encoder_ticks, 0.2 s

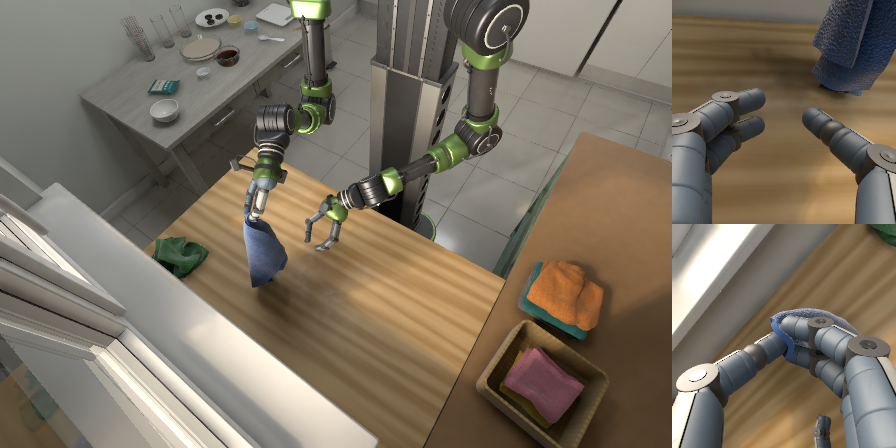R joints -20 2 130 8 -60 140, 576 -69 1133, 66 -7 -75, -53 -76 -39, 0, tips 0 -6 142, 12 7 145, -12 7 144. L joints -31 -22 107 44 -22 60, 475 14 918, 89 -7 -46, -8 -100 0, 28, tips 0 23 145, 12 -22 147, -12 -22 147. Torso joints 708. Base. Camera 820 407 1833, -40 -35 -85, -57 82 -7
1819,2066,3522,2134,1362,3636,0,0,-6,142,12,7,145,-12,7,144,1692,1802,3262,2549,1794,2735,28,0,23,145,12,-22,147,-12,-22,147,708,0,0,2048

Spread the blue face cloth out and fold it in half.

1840,2051,3526,2171,1399,3667,0,0,8,134,12,-4,139,-12,-4,139,1737,1788,3270,2664,1745,2602,27,0,23,145,12,-22,147,-12,-22,147,708,0,0,2048
